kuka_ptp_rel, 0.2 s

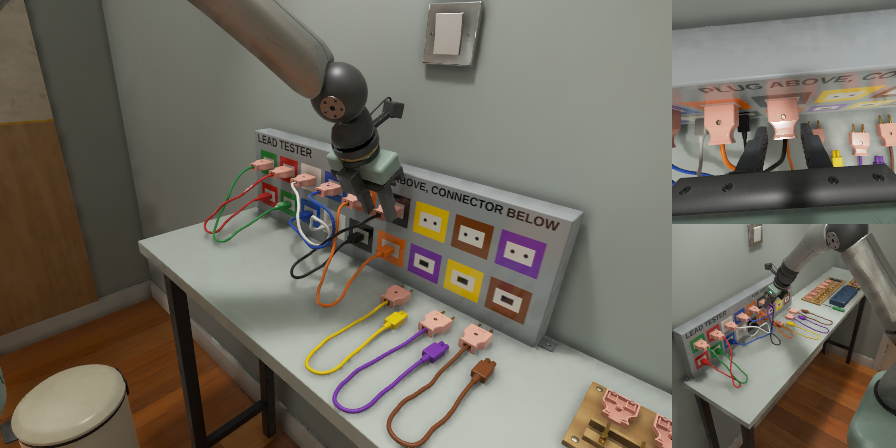R joints -6 38 -32 98 -122 -31 118, 660 -164 149, 49 -1 -87, 0 -100 1, 38. Torso joints 531. Camera 155 -543 403, 66 63 -41, 70 -71 4

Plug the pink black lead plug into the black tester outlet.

PTP_REL {A1 -0.42, A2 -1.27, A3 -0.65, A4 1.01, A5 -0.54, A6 -0.29, A7 0.04}
